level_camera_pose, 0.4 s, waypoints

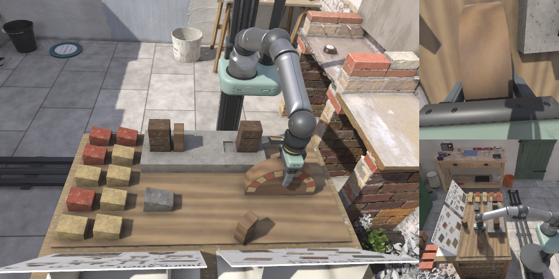R 300 756 621, 0 100 0, -5 0 100, 72. Base. Camera 858, 5 70 71, 100 -7 0
R575689405500600500495500600072 B500500500

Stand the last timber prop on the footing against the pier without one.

R548671400506599488510512599072
